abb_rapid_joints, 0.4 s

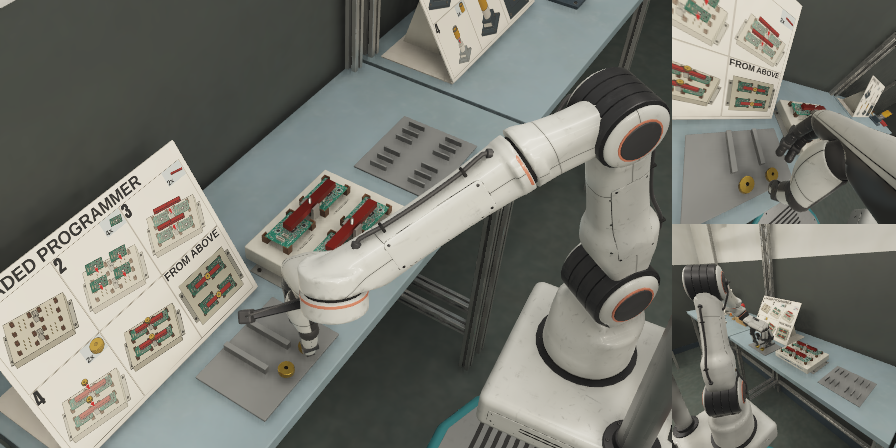R joints -52 8 109 -64 90 89, 455 279 61, 1 0 -100, 63 -78 0, 43, tips 21 34 177, 34 99 178, 9 99 178, -14 57 93, -31 56 84. Torso joints 396. Base. Camera 20 961 1121, 34 -61 -71, -88 -48 0
MoveAbsJ [-51.6,7.6,109.2,-64.3,90.3,89.5], vmax, fine, tool0;
g_MoveTo 43.0;
Set_thumb [20.8,34.3,176.9];
Set_index [33.8,98.6,178.3];
Set_middle [9.0,98.5,178.2];
Set_ring [-13.8,57.2,93.4];
Set_little [-30.6,55.6,84.2];
Set_torso [395.8];
Set_base [0.0,0.0,0.0];

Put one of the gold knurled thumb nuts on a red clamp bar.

MoveAbsJ [-52.1,9.1,110.7,-64.2,88.0,92.7], vmax, fine, tool0;
g_MoveTo 43.2;
Set_thumb [20.9,34.1,176.9];
Set_index [33.8,98.4,178.3];
Set_middle [9.0,98.6,178.1];
Set_ring [-13.8,57.2,93.5];
Set_little [-30.4,55.6,84.3];
Set_base [0.2,0.2,0.0];
